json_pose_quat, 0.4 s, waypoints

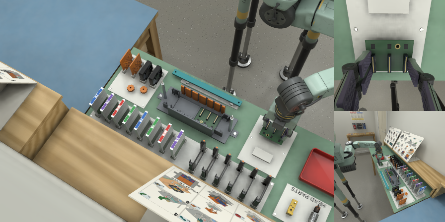R 565 111 39, 0 0 -100, -14 -99 0, 57. Base. Camera 1029 35 1146, -33 -22 -92, -39 92 -9
{"arm": {"position": [0.565, 0.111, 0.039], "rotation": [0.001, 0.997, -0.073, 0.000], "gripper": 0.057}, "base": [0.000, 0.000, 0.000]}

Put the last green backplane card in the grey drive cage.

{"arm": {"position": [0.570, 0.020, 0.162], "gripper": 0.048}}
